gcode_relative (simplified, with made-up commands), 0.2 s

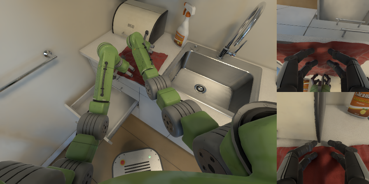R 818 -212 937, 59 -47 -66, -62 -79 0, 27, tips 19 -22 146, 18 21 146, -18 30 146, -18 -24 146. L 614 -32 934, 36 -32 -88, 65 76 -1, 34, tips 18 20 147, 18 -30 147, -18 -21 147, -18 19 147. Camera 101 -13 1470, 54 -9 -84, -17 -98 0

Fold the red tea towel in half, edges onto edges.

T1 G91 G1 X0.1 Y-0.5 Z0.6 A0.0 B0.0 C0.0 S19.2
T1 M100 (thumb) 0.0 2.5 0.0
T1 M100 (index) 0.0 -2.9 0.0
T1 M100 (middle) 0.0 1.6 1.0
T1 M100 (ring) 0.0 3.1 0.0
T2 G91 G1 X0.0 Y0.0 Z0.0 A0.0 B0.0 C0.0 S15.7
T2 M100 (thumb) 0.0 -3.0 0.0
T2 M100 (middle) 0.0 2.9 0.0
T2 M100 (ring) 0.0 -3.4 0.0
